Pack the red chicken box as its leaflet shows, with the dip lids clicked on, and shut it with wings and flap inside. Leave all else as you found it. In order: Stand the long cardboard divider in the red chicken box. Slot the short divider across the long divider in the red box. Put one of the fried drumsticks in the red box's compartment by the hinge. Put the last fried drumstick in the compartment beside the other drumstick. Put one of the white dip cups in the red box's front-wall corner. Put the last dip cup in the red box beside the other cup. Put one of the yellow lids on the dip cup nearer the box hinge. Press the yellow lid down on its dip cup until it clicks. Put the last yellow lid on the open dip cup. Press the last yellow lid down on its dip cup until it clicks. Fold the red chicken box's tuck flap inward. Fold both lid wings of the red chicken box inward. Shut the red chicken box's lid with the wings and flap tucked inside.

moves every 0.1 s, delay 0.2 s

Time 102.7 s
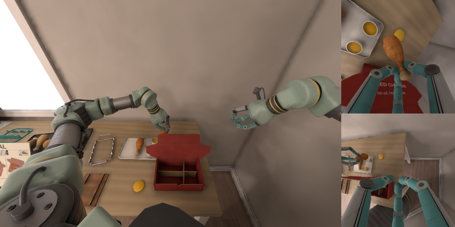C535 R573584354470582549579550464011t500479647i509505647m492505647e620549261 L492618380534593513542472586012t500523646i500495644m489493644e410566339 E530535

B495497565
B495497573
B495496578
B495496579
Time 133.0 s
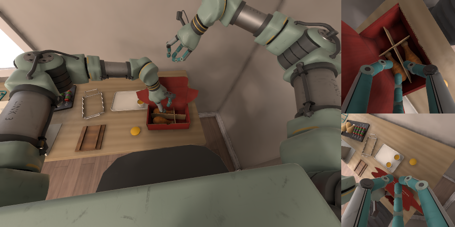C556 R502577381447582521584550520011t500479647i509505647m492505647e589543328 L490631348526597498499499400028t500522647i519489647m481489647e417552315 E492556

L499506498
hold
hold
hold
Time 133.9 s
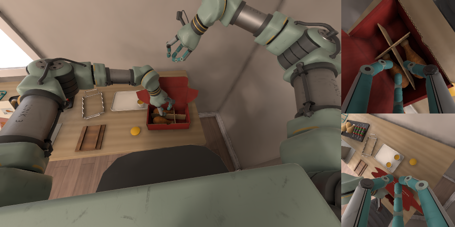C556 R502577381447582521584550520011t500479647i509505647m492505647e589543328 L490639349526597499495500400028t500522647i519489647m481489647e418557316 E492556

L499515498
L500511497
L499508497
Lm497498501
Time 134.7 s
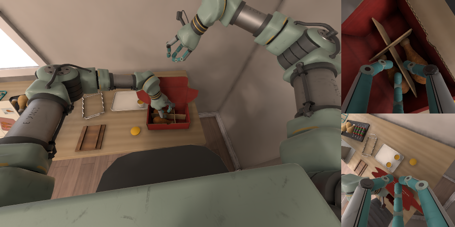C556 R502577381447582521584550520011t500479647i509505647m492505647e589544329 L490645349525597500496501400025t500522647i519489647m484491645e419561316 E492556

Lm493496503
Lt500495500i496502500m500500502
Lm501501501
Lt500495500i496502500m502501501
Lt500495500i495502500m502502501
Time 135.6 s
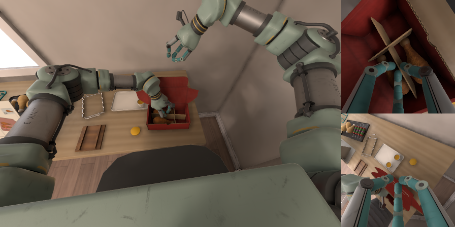C556 R502577381447582521584550520011t500479647i509505647m492505647e589543328 L490645349525597500496501400010t500513647i513492647m490494646e419562316 E492556

Lt500500499i495503500m498499501
Lt500501499i495503499
Li494504499
Lt500493498i495503497m505503498
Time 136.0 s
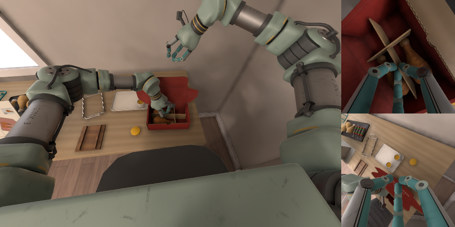C556 R502577381447582521584550520011t500479647i509505647m492505647e589543328 L490646349526597499496500400005t500512647i509495648m492495647e419562316 E492556

Lt500488495i491506493m510506494
Lt500486494i487508490m514508492
Lt500489495i489507492m510507494
Lt500492496i492506494m507505495
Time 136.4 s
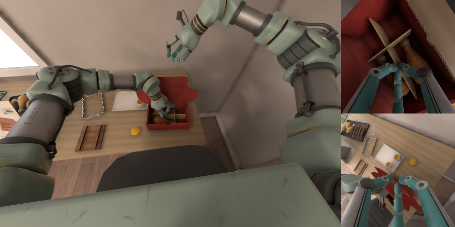C556 R502577381447582521584550520011t500479647i509505647m492505647e589543328 L490646349526597499496500400001t500510647i506495646m493495646e419562315 E492556

hold
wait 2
L499497498
L499497497500499499500
L498496496500497499500
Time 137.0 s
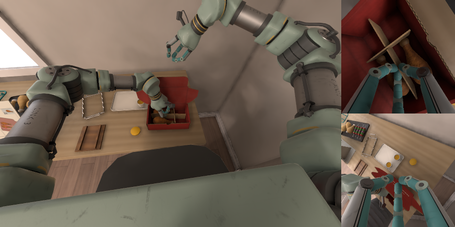C556 R502577381447582521584550520011t500479647i509505647m492505647e589543328 L490646349526597499496500400001t500510647i506495646m494495645e419562315 E492556

L497497495500496500500
R499498498 L496497494500494500500
L495498494500494500500
L496499494500495500500
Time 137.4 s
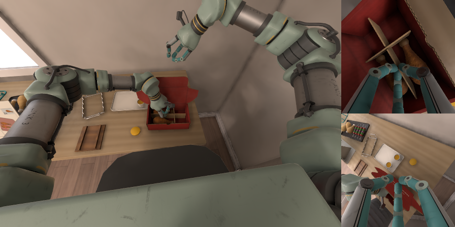C556 R502577381447582521584550520011t500479647i509505647m492505647e589543328 L490645348526597500499500400001t500510647i506495646m493495645e418562315 E492556

L497500496500496500500
L498501497
hold
L499501498
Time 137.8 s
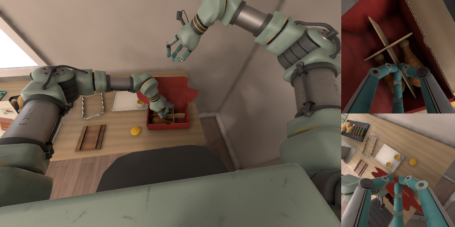C556 R502577381447582521584550520011t500479647i509505647m492505647e589543328 L489645347526597501505500400001t500510647i506495646m494495645e416561315 E492556

hold
hold
hold
Lt500494497i494505496m506505497
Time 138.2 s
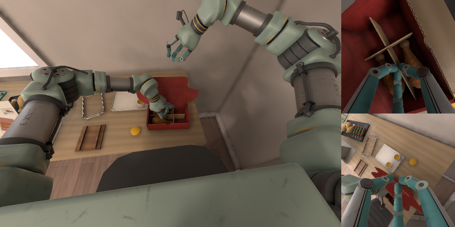C556 R502577381447582521584550520011t500479647i509505647m492505647e589543328 L489646347526597501505500400001t500510647i506495646m494495645e416562314 E492556

Lt500498499i498502499m502502499
Lt500501500i501500500m499500500
Lt500502500i502499500m498499500
Lt500503500i503499500m497499500
Lt500504500i504498500m496498500
Lt500506500i507497500m492497501
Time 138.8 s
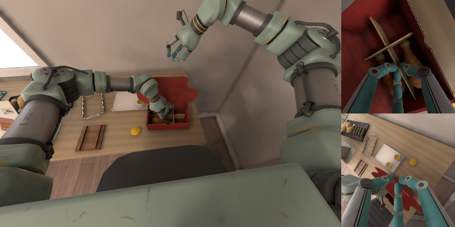C556 R502577381447582521584550520011t500479647i509505647m492505647e589543328 L489646347526597501505500400005t500512647i508494646m493494645e416562314 E492556

hold
Lm494498501
L499499499m495498501
Lm495497501
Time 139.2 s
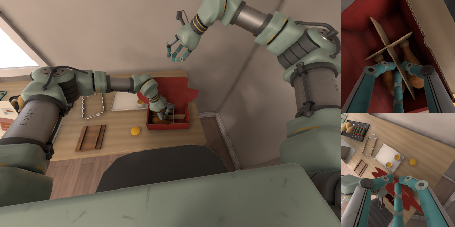C556 R502577381447582521584550520011t500479647i509505647m492505647e589543328 L489646346526597501505500400017t500518647i514491646m486492646e416562315 E492556

hold
hold
L499496499m497497502
L499493499m497497502
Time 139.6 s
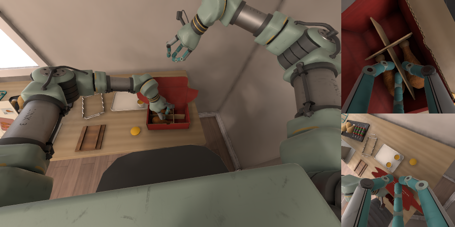C556 R502577381447582521584550520011t500479647i509505647m492505647e589543328 L489646346526597501505500400020t500518647i515491646m484492646e416562315 E492556

L499487499
L500483498m499499500
L500482498m502501499
L500485498m503502499
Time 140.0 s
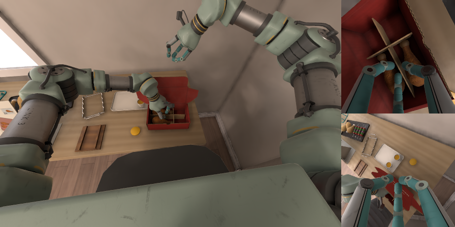C556 R502577381447582521584550520011t500479647i509505647m492505647e589543328 L489644347526597501505500400022t500518647i515491646m481489648e416561314 E492556

L499490499
hold
hold
hold
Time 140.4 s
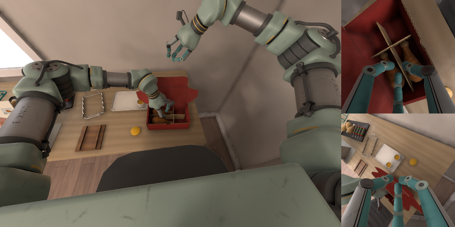C556 R502577381447582521584550520011t500479647i509505647m492505647e589543328 L489639346526597501505500400020t500518647i515491646m484491647e415558315 E492556

hold
L500490498
L500481498
L500466497500498500500
L499457497499495500500
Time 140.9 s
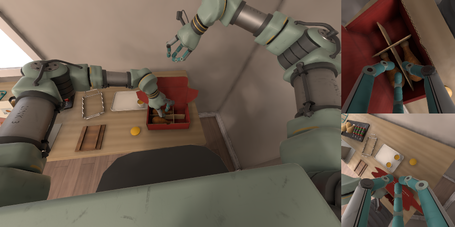C556 R502577381447582521584550520011t500479647i509505647m492505647e589543328 L489638346526597501505500400020t500518647i515491646m484491647e415557314 E492556

L498456494497487500500
L497462492494479500500
L496472488492471500500
L495481486491466500500
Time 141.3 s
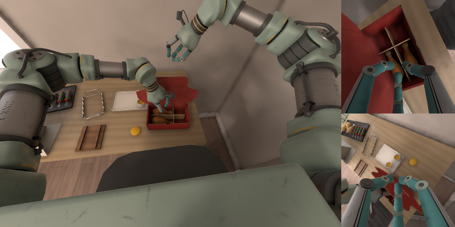C556 R502577381447582521584550520011t500479647i509505647m492505647e589543328 L489626346526597502513498401020t500518647i515491646m484491647e413550314 E492556

L496486485490463500500
L496489485490462501500
L495489485490461501500
L495490485490461501500
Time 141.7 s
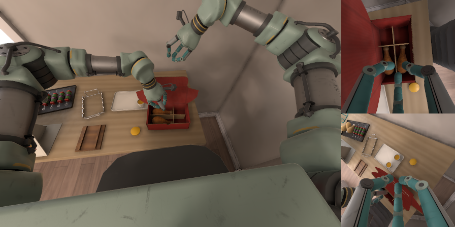C556 R502577381447582521584550520011t500479647i509505647m492505647e589543328 L487620342525597502548489413020t500518647i515491646m484491647e410546313 E492556

L495490485490460500500
L496490485490460500500
L495490484490460500500
L495490484491461500500
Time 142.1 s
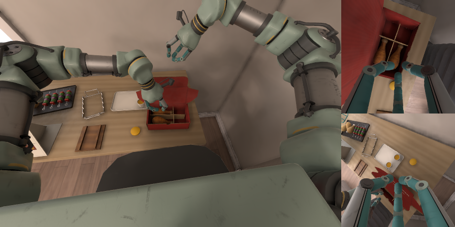C556 R502577381447582521584550520011t500479647i509505647m492505647e589543328 L486617338524597501580481443020t500518647i515491646m484491647e408545312 E492556

L495491484491461501500
L495491484491461501500
L494492485491460500500
L492492486491460500500
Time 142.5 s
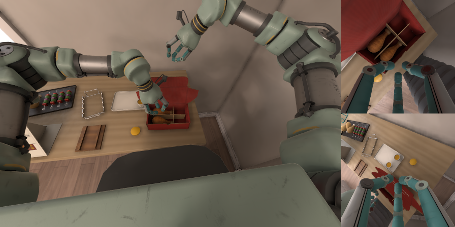C556 R502577381447582521584550520011t500479647i509505647m492505647e589543328 L485614333523597502596478485020t500518647i515491646m484491647e405545311 E492556

L490493487491460500500
L489494489491461500500
L487496492491461500500
L486497496491461500500
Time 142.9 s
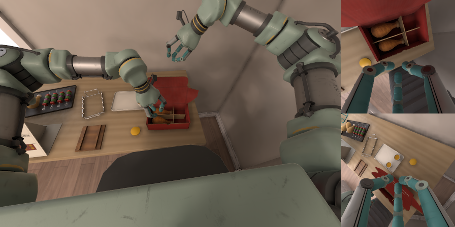C556 R502577381447582521584550520011t500479647i509505647m492505647e589543328 L482612329522598502593478530020t500518647i515491646m484491647e402546309 E492556

L485498501491460501500
L485499504491460501500
L485499507491460501500
L485500508492460500500
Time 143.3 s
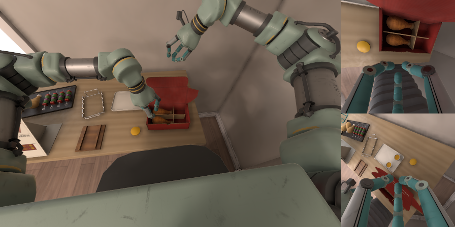C556 R502577381447582521584550520011t500479647i509505647m492505647e589543328 L478611328521598502571484569020t500518647i515491646m484491647e399548307 E492556

L486500509492460500500
L487500509492461500500
L487500510492461501500
L487499510492461501500
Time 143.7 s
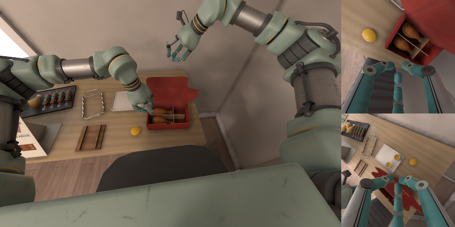C556 R502577381447582521584550520011t500479647i509505647m492505647e589543328 L473611331520598502534492594020t500518647i515491646m484491647e396550305 E492556

L487499510493460501500
L487499510493460501500
L487499510493460500500
L487499510493461500500
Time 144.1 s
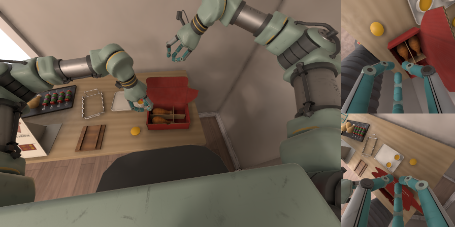C556 R502577381447582521584550520011t500479647i509505647m492505647e589543328 L469612334519598501490500600020t500518647i515491646m484491647e394553304 E492556

L488499510493462500500
L489499509493465501500
L491498508495471500500
L493498505496479500500
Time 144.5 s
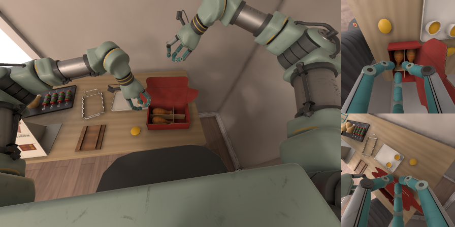C556 R502577381447582521584550520011t500479647i509505647m492505647e589543328 L465612338518598501449508586020t500518647i515491646m484491647e393555303 E492556

L496499502498488500500
hold
L500499499
hold
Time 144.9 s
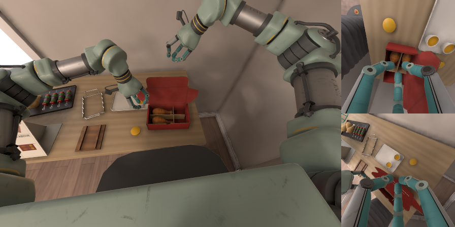C556 R502577381447582521584550520011t500479647i509505647m492505647e589543328 L463612340518598501431512571020t500518647i515491646m484491647e392556302 E492556

hold
hold
hold
L501499498
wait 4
B500507495
L500498499 B500518486
